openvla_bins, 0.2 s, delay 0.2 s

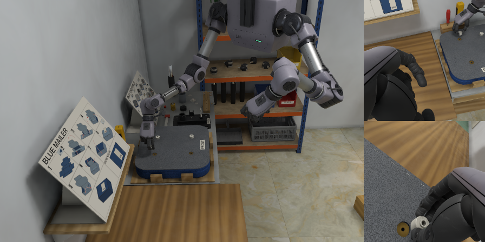R -158 135 1729, 7 85 53, -5 53 -85, 16, tips 15 30 124, 22 60 125, 5 62 125, -12 43 56, -28 40 51. L 298 -22 1292, 18 55 82, 96 -27 -3, 20, tips 16 -22 108, 23 -71 110, 5 -43 74, -11 -40 66, -27 -38 60. Base. Camera 1143, -7 -85 -52

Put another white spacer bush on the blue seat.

131 138 133 128 128 128 2 128 128 128 128 128 128 128 128 128 128 128 128 128 128 128 128 128 128 128 128 128 52 128 128 128 128 128 128 128 128 128 128 128 128 128 128 128 128 128 128
